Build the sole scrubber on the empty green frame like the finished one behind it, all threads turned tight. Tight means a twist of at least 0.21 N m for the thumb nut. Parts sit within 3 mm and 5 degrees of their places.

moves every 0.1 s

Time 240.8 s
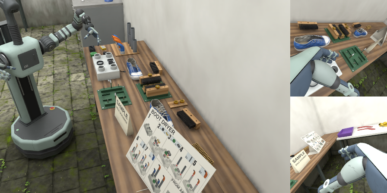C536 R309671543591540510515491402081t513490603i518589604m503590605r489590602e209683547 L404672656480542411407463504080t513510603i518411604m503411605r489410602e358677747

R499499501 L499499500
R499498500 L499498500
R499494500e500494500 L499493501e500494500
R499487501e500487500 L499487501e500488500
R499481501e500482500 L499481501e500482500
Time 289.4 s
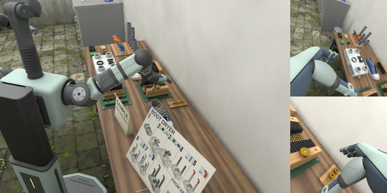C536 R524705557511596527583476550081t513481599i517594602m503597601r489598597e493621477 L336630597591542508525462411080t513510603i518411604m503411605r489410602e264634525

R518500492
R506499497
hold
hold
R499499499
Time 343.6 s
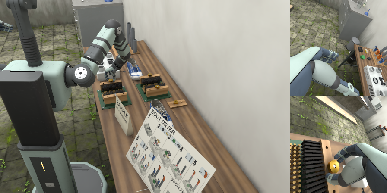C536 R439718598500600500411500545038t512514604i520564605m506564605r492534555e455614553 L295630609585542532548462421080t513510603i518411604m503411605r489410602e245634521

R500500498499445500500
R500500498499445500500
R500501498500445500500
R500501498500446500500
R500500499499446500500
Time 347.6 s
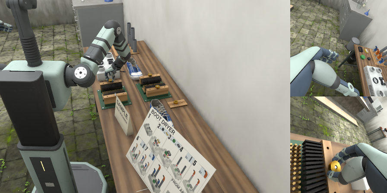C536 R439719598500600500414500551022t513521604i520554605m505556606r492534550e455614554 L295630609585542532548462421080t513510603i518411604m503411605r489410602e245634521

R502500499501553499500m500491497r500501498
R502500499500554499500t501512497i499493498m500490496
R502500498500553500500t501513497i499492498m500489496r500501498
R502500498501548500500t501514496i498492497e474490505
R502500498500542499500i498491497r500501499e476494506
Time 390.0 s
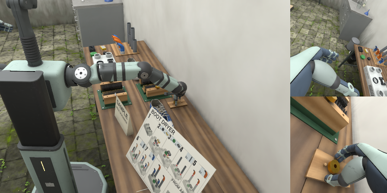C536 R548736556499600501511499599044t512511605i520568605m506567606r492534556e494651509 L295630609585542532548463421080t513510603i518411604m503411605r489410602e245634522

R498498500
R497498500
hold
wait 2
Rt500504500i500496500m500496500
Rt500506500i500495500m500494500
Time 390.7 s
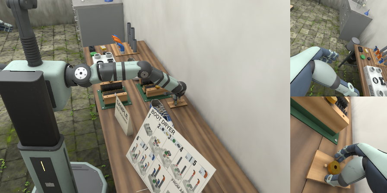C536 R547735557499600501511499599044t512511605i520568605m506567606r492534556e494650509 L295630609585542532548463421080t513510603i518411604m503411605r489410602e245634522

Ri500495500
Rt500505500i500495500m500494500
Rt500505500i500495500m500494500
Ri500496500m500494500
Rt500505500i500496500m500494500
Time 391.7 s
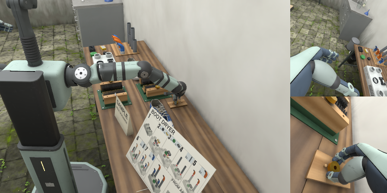C536 R547735557499600501511499599025t513518605i520554605m506557605r492534556e494650509 L295630609585542532548463421080t513510603i518411604m503411605r489410602e245634522

Rt500506499i500499500m500499500
Rt500511498i499498499m500497499r500500498
hold
Rt501510498i499496499m500496499r500500497
R499492500t501511497i499495498m499494498
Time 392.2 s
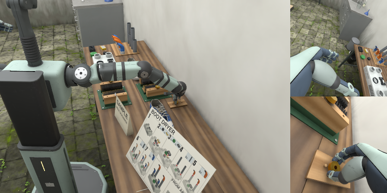C536 R547735557499600501511499599022t513521605i520554606m506557605r492534554e494650509 L295630609585542532548463421080t513510603i518411604m503411605r489410602e245634522

R499480500i499494498r500500498
R499466500500497500500t501512497i499493498m499493498r500500498
R498454500500491500500m500493498r500500498
R495449501500482500500t501513497r500500498
R489448501500473500500t501515496i499492498m500492497r500500498
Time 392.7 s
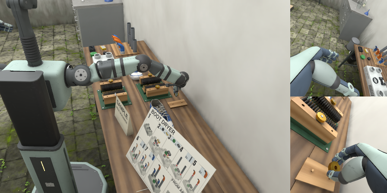C536 R547717557499600501497499600021t513521604i520553605m505556605r492534550e493642511 L295630609585542532548463421080t513510603i518411604m503411605r489410602e245634522

R481454501500468500500t501517496m500491497r500500498
R470462502500466500500t501518495i499491497r500501498
R460473505500465500500
R452486508500465500500r500501499
R449495512500464501500
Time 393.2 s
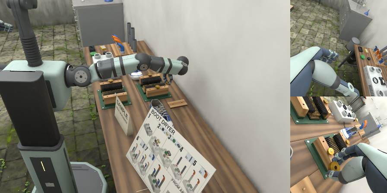C536 R530700560500600501439500579020t513521604i521552605m505556605r492535548e492638511 L295630609585542532548463421080t513510603i518411604m503411605r489410602e245634522

R449498517500464501500
R453500522500465501500i498492497r500501499
R456500526500466501500
R461500527500471500500
R468499525500479500500
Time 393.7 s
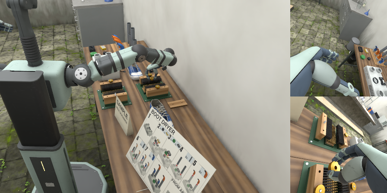C536 R508700572500600500405500532020t513521604i520552605m505556605r492536547e488634525 L295630609585542532548463421080t513510603i518411604m503411605r489410602e245634522

R478499517500488501500
R490499507t502515496i499493498m500492497
R498499500501499500500t501513497i499494498m500493497
Rt501512497
hold
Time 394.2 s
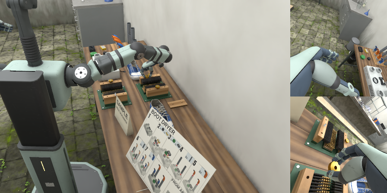C536 R501700578500600501401500516021t513521605i520553605m505556605r492536547e486634530 L295630609585542532548463421080t513510603i518411604m503411605r489410602e244634521

B499503496
B494513483
B489526465
B485538449
B482545440
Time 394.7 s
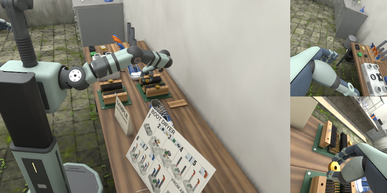C536 R500700562499600501403499526021t513521605i520552605m505556605r492536547e480634515 L298630612588542524540463416080t513510603i518411604m503411605r489410602e238635529

B481548436
B482546439
B485538449
B489526465
B495513482
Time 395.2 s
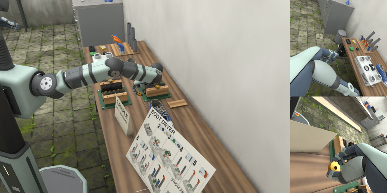C536 R488699527500600501411500545021t513521605i520552605m505556605r492536547e461634485 L300630617591541505523462410080t513510603i518411604m503411605r489410602e227634547

hold
hold
hold
hold
hold
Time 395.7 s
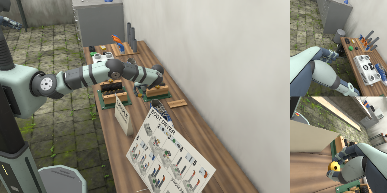C536 R489700526500600501411499545021t513521605i520552605m505556605r492536547e460634484 L302630617591542505522463410080t513510603i518411604m503411605r489410602e227634548

hold
hold
hold
hold
R490500506500495500500
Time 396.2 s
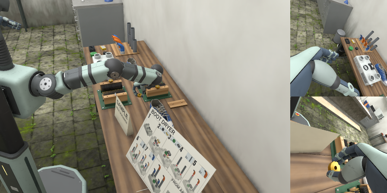C536 R489700526500600501411500545021t513521605i520552605m505556605r492536547e460634484 L301630617591542505522463410080t513510603i518411604m503411605r489410602e227634548

R481501513500488500500
R475501519500479500500
R473501521500472500500
R473502522500468500500
R473502521500467500500
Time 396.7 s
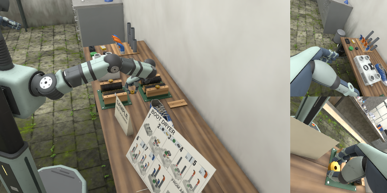C536 R478701535500600501401500512021t513521605i520552605m505556605r492536547e458634496 L301630617591542505522462410080t513510603i518411604m503411605r489410602e227634548

R473502520500466500500t502515496
R472501520500466500500t502517496i499493498m500492497e484497534
R472501521500467500500t501513497i499495499m500494498e479494536
R473502521500467500500e477495536
R474504520500467500500e473496536
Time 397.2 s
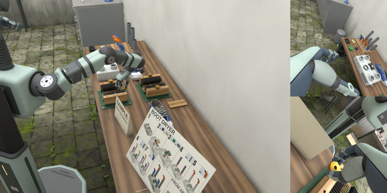C536 R463702549500600500416500445021t513521605i520553605m506556605r492536547e449632515 L301630617591542505522462410080t513510603i518411604m503411605r489410602e227634548

R474505520500468500500e468496537
R475510519500472500500e468500534
R478514517501478500500e473507529
R485518511501488500500e483513520
R492519505500496500500
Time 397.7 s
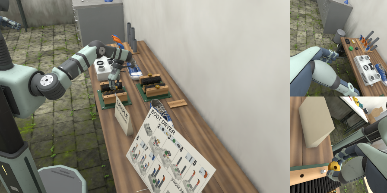C536 R451709559500600500448500414021t513521605i520553605m506556605r492536547e435633531 L301630617591541505522462410080t513510603i518411604m503411605r489410602e227634548

R497513500500499500500
R500504499
hold
hold
hold
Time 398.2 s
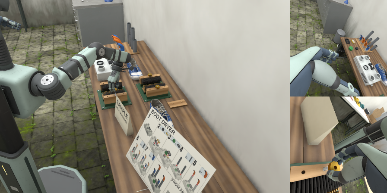C536 R450712559500600500449500414021t513521605i520553605m506556605r492536547e434636533 L301630617591542505522462410080t513510603i518411604m503411605r489410602e227634548

hold
R501500498
R501500497
hold
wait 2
R500500498
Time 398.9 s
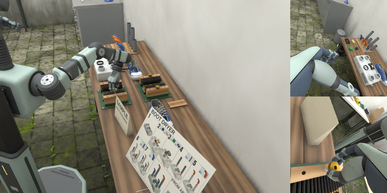C536 R451712559500600500449500414021t513521605i520553605m506556605r492536547e434636533 L301630617591542505522462410080t513510603i518411604m503411605r489410602e227634548

R501502496500500501500
R502504496500500502500
R501505497
R500505498
R499505498
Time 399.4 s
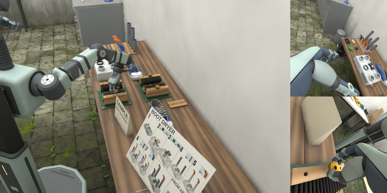C536 R451715558499600500449499414021t513521605i520553605m506556605r492536547e435637532 L301630617591542505522463410080t513510603i518411604m503411605r489410602e227634548

R499505498e498502502
R500505499e498502502
R500504499e498502502
R500505498
R500505498
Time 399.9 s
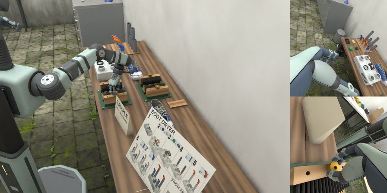C536 R451718558499600500449499414021t513521605i520553605m506556605r492536547e434638534 L301630617591542505522462410080t513510603i518411604m503411605r489410602e227634548

R500505498
R500504498
R500502498t500513497i499494498m499493497
R500499498t500515496i499493498m499492497
hold
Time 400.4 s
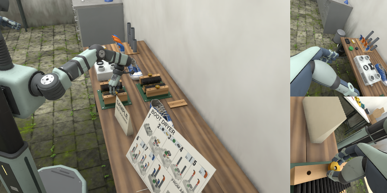C536 R451718558499600500449499414021t513521605i520552605m505556605r492536547e434639534 L301630617591542505522463410080t513510603i518411604m503411605r489410602e227634548

hold
hold
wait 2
R500501498500505499500t500512497i499495498m500494498
R499501498500512499500
R499501497500522499500t501513496m500493497
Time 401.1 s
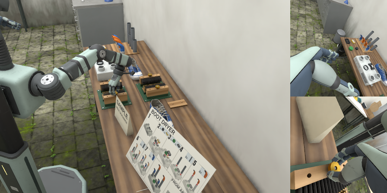C536 R451719558500600500439500421021t512520605i520552605m505556605r492536547e435638533 L301630617591542505522462410080t513510603i518411604m503411605r489410602e227634548

R499501497500532500500t501516496i499494498m500492497
R498501498500543500500t502518495
R498501498500550500500i499494498m500492497
R498500499501553500500
R498501499500554500500
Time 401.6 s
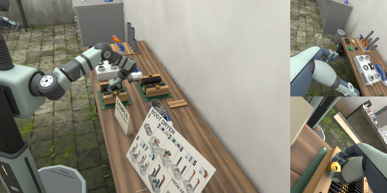C536 R450719558500600500400500494020t512521604i520551605m505555604r492536547e444631521 L301630617591542505522463410080t513510603i518411604m503411605r489410602e227634548

R499501499500554500500
R499501500500554499500t503517496
R499501500500554499500t503518495
R500501500500554500500i498493498m500491497
R500501500500554500500
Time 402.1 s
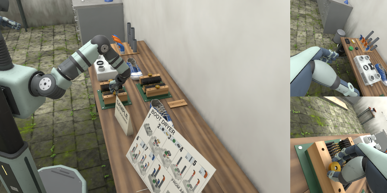C536 R449719559500600500434500575020t512521604i520552605m505555604r492536547e444617509 L301630617591542505522462410080t513510603i518411604m503411605r489410602e227634548

R500501500500554499500
R501501500500554499500
R501501500500553499500
R502501500500550499500
R502501499500546499500e477491519
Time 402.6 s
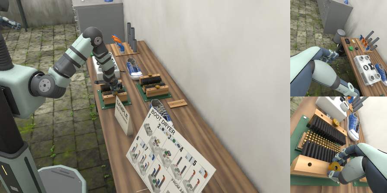C536 R449719560500600500533500594020t512521604i520552605m505556605r492536547e436607509 L301630617591542505522462410080t513510603i518411604m503411605r489410602e227634548

R502501499500545500500
R502501499500544500500
R502501499500544499500
R502501499500547499500
R502501499500550500500
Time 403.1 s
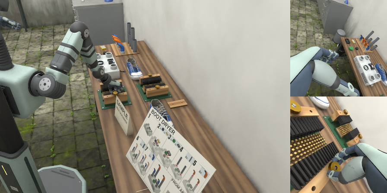C536 R450719560500600500593500538020t513521604i520552605m505556605r492536547e418607526 L300630617591542505522462410080t513510603i518411604m503411605r489410602e227634548

R503501498500552500500
R503500498500554499500
R502500498500555499500
R502501497500554500500
R502501497500553500500
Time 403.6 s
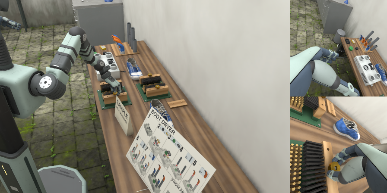C536 R451719560500600500587500451020t513521604i520552605m505555605r492536547e411616536 L301630617591542505522462410080t513510603i518411604m503411605r489410602e227634548

R501501496500553500500
R501501496500554500500
R500501496500554500500
R500501496501553500500
R500501496501553500500
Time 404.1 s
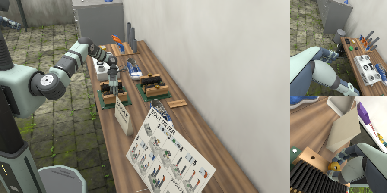C536 R451719559501600500506500400020t513521604i520552605m505555605r492536547e419632541 L301630617591542505522462410080t513510603i518411604m503411605r489410602e227634548

R499501496500554500500
R499501497500554500500e526522492
R499501497501553501500e538509480
R498501497501549501500e544502471
R499500497500532501500
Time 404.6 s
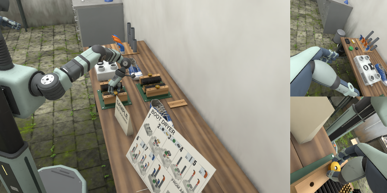C536 R451719558500600500420500440020t513521604i520552605m505555605r492536547e435639533 L301630617591542505522462410080t513510603i518411604m503411605r489410602e227634548

hold
hold
hold
R499500500501498500500t501514497i499495498m500494498
R500500501501497500500t500505499i500498499m500498499
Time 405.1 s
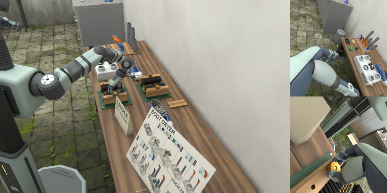C536 R451719558500600500415500448021t513521604i519552605m505555605r492536547e437640531 L301630617591542505522462410080t513510603i518411604m503411605r489410602e227634548

R500499501501493500500t499500500i499500500m500501500
R499499502500488500500t499499500i499500500
R499499501500480500500t499499500i499500500
R500500500501470500500t499499500m500501500
R500499500501458500500t499497500i500501500m500503500
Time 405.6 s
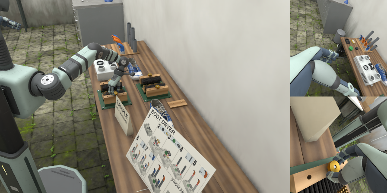C536 R450719559500600500440500420026t513518605i519556606m505558605r492536547e430638536 L301630617591542505522462410080t513510603i518411604m503411605r489410602e227634548

R500498499500449500500t499494499i500507499m500507500r500499502
R501498499500446500500i501510499m500508500r500498505
R501498499500446500500t500498500i501509499m500505500r500498506
R501499498500446500500i501504500m500501500r500499505
R500499498500446500500i500500501r500500504
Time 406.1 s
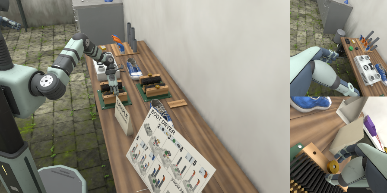C536 R450719559500600500536500407039t512514604i520566605m505565605r492534553e413626541 L301630617591542505522462410080t513510603i518411604m503411605r489410602e227634548

R500499498500447500500e472473495
R501499499500447500500i500498500
R501498499500447500500r500500501
R501499499501446500500
R501499499501446500500
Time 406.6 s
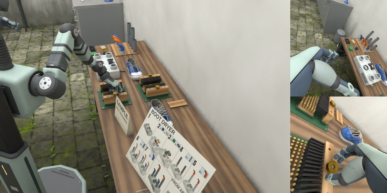C536 R450718559500600500598500480038t512514605i520564605m505564605r492534555e402612537 L301630617591542505522462410080t513510603i518411604m503411605r489410602e227634548

R501499499500446500500
R501500500500447500500
R501500500500447501500e528488483
R501499499500451500500
R501499499501454500500
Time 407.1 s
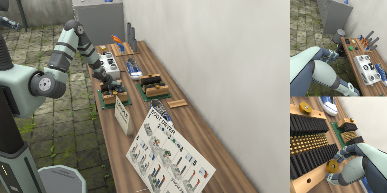C536 R450718559500600500573500569038t512514605i520564605m505564605r492534555e412605528 L301630617591542505522462410080t513510603i518411604m503411605r489410602e227634548

R501500499500456500500
R501500499500455500500
R501500500500453501500
R501500500500449501500
R500501499500446500500
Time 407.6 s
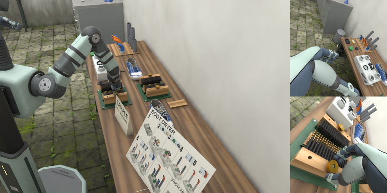C536 R451718559500600500494500600038t512514605i520564605m505564605r492534555e434608514 L301630617591542505522463410080t513510603i518411604m503411605r489410602e227634548

R500500499500445500500
R500500499500446501500
R499500499500446501500
R499501499500445501500
R499501498500446500500
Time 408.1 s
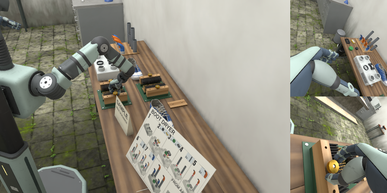C536 R451718559500600500417500556038t512514605i520564605m505564605r492534555e442622517 L301630617591542505522462410080t513510603i518411604m503411605r489410602e227634548

R500500498500446500500
R499500499500446500500
R500501499499447500500
R500501498499446500500
R500500498500447500500
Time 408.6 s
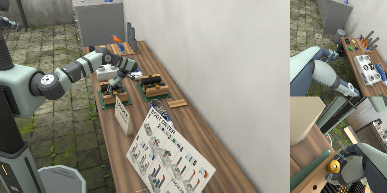C536 R451719559500600500413500450038t512514605i520564605m505564605r492534555e443639525 L301630617591542505522462410080t513510603i518411604m503411605r489410602e227634548

R499500499500447500500e478510523
R499500499500452500500e468496526
R499499498499471500500
R500499498500490500500
R501500497500499500500
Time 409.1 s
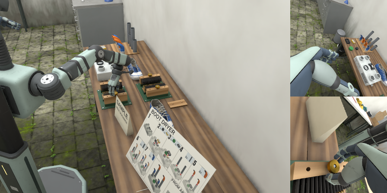C536 R451719559500600500454500411038t512514605i520564605m505564605r492534555e433641535 L300630617591541505522462410080t513510603i518411604m503411605r489410602e227634548

hold
Rt500502500i500498500m500498500
R500500499t500505500i500495500m500495500
hold
Rt500505500i500495500m500495500
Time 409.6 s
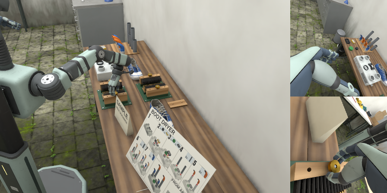C536 R451719559500600500453500412029t512518605i520559605m505560605r492534555e433641535 L301630617591542505522462410080t513510603i518411604m503411605r489410602e227634548

R500500498500501500500t500505500i500495500m500496500
Rt500505500m500500501
R500500499500501500500t500501500i499500500m500499500
R500500499500502500500t501507498i499497499m500496498r500500499
R500500498501505500500t501512496i499494498m500493497r500500497
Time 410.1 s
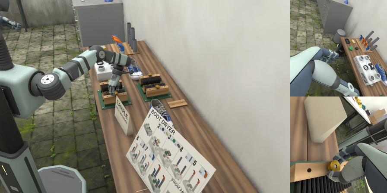C536 R451719559500600500450500413024t512521604i520557605m505558605r492534555e433641534 L301630617591542505522462410080t513510603i518411604m503411605r489410602e227634548

R500500498501510500500t502514496i499492498m500493497
R500499498500517500500t502514496m500493498
R500499498500528500500r500500498
R500499498500537500500r500500498
R500499498500546500500t503514496m499493498r500500498
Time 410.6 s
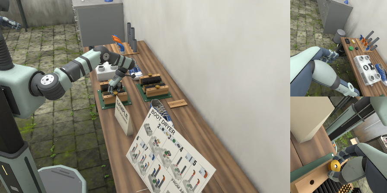C536 R451719559500600500420500440023t511522604i520557605m506557605r492534551e440638528 L301630617591542505522462410080t513510603i518411604m503411605r489410602e227634548

R500499498500551499500t503515496i499492498r500500498
R500499499501552499500t503516496m499492498r500500498
R500499499501552499500r500500498
R500499499501553500500r500501498
R500500499500553500500
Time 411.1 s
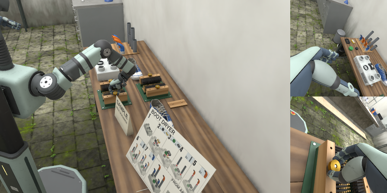C536 R451719559500600500409500542022t512522604i520557605m504557605r492535548e445625516 L301630617591542505522462410080t513510603i518411604m503411605r489410602e227634548

R500500499500553500500e501473476
R500500499500552499500
R500500499500552499500r500501499
R500500499500553499500
R501500499500552499500
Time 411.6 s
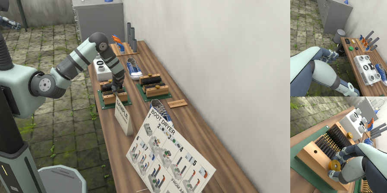C536 R450719559499600500485500599022t512523604i520557605m504557605r492536547e443612506 L301630617591542505522462410080t513510603i518411604m503411605r489410602e227634548

R501500499500552499500
R501500499501549499500
R501500499501546499500e473491523
R501500499500545499500
R501499499500543499500
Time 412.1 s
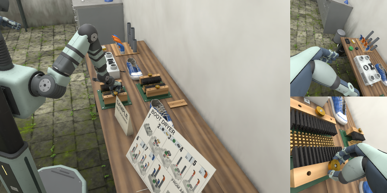C536 R450720559500600500560500580022t512523604i520557605m504556605r492536547e430606516 L301630617591542505522462410080t513510603i518411604m503411605r489410602e227634548

R501499499500543500500
R502499499500548500500
R502499499501550499500
R502499499501553499500
R502499499501554499500
